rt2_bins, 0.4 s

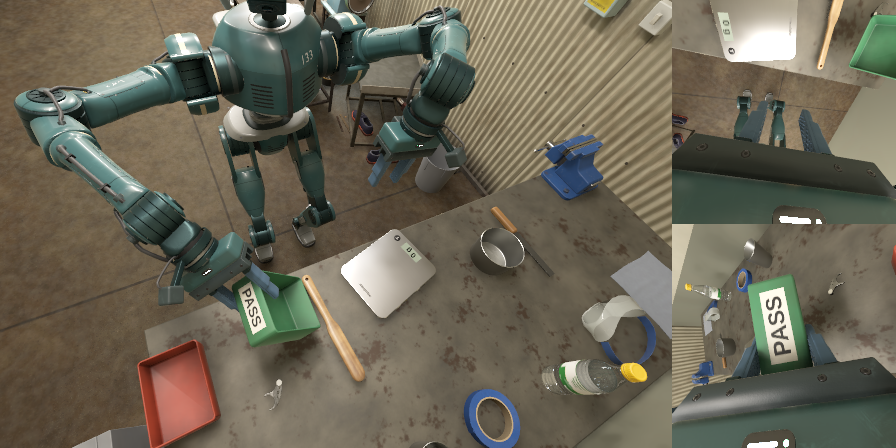R 636 -244 228, 58 44 -68, -1 -84 -55, 54. L 524 60 298, -1 -22 -97, 0 -97 22, 45. Camera 810 -242 765, -41 30 -86, 43 90 11

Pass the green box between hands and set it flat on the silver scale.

0 118 183 125 175 128 128 152 177 128 104 100 128 127 152
